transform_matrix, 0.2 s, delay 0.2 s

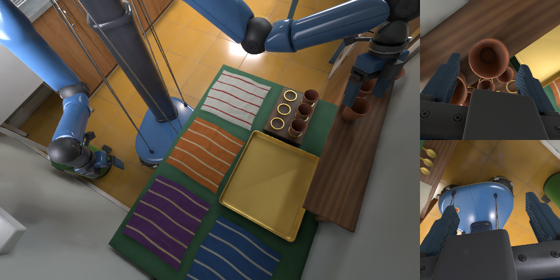R 428 -170 81, 0 0 -100, 0 -100 0, 94. L 529 674 307, 37 0 -93, 2 -100 1, 79. Base. Camera 727 216 796, -38 3 -92, 27 96 -8
right matrix: 1.000 0.000 0.000 0.428 0.000 -1.000 0.000 -0.170 0.000 0.000 -1.000 0.081; gripper: 0.094
left matrix: 0.928 0.019 0.371 0.529 0.020 -1.000 0.002 0.674 0.371 0.005 -0.929 0.307; gripper: 0.079
base: 0.000 0.000 0.000

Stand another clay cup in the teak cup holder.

right matrix: 1.000 -0.001 0.001 0.428 -0.001 -1.000 0.000 -0.170 0.001 0.000 -1.000 0.081
left matrix: 0.938 0.013 0.347 0.539 0.014 -1.000 0.001 0.675 0.347 0.004 -0.938 0.279
